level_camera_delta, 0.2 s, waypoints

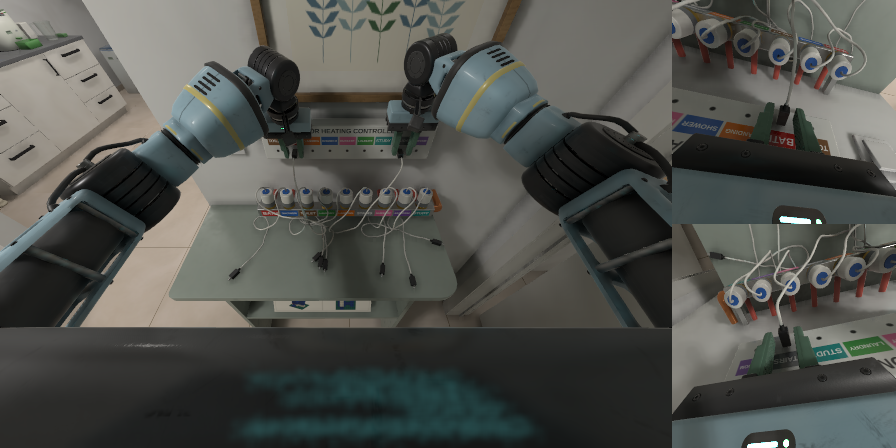R 175 335 531, 0 99 14, -100 0 -1, 28. L -113 343 530, 0 96 28, -100 0 -1, 28. Base. Head 0 51. Camera 605, 0 77 63, 100 0 0

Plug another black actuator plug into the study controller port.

R500495499500500500500 L500495498 E500499
